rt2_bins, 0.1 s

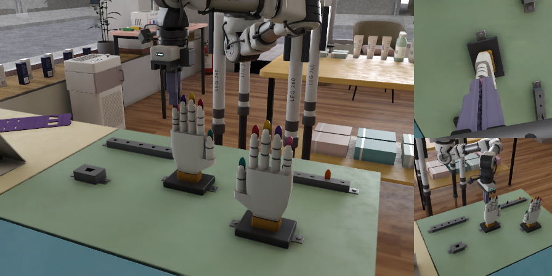R 772 63 209, 3 1 -100, -100 -6 -3, 2. Base. Camera 1477 521 459, -82 -44 -38, -47 88 -1

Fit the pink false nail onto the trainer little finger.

0 128 128 128 128 128 128 255 128 128 128
